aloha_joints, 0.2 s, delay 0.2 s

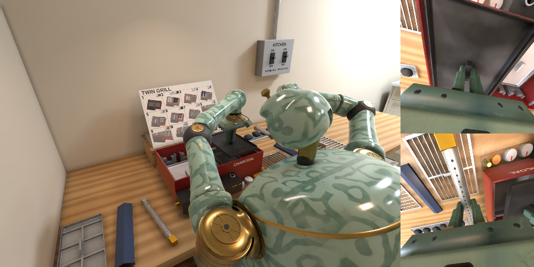R joints 132 60 -92 117 142 -119 98, 485 -273 181, 21 0 -98, 0 100 0, 19. L joints 121 -11 -87 53 133 -116 104, 583 -95 160, 16 -1 -99, -1 100 -1, 11. Torso joints 193. Base. Camera -125 395 606, 82 -39 -43, -45 -89 -4
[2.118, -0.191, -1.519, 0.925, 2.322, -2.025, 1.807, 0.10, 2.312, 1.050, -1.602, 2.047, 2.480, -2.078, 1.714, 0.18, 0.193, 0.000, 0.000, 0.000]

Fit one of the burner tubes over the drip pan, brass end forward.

[2.072, -0.209, -1.521, 0.863, 2.243, -1.983, 1.734, 0.00, 2.312, 1.050, -1.602, 2.047, 2.482, -2.078, 1.714, 0.00, 0.193, 0.000, 0.000, 0.000]
